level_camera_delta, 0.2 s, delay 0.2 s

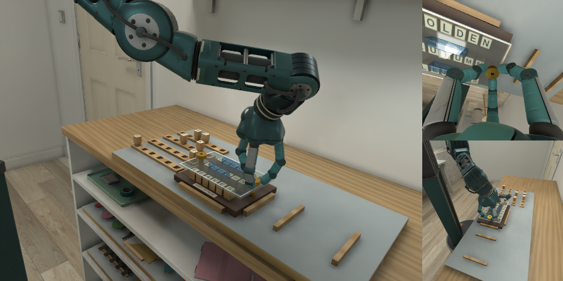R 115 316 581, 0 100 0, 58 0 -82, 24, tips 0 -21 153, 18 10 152, -17 10 153. Base. Camera 402, 2 37 93, 100 -6 0

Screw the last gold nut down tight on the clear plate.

R499500500500602499483t500511496i487492495m512493494 B500500500
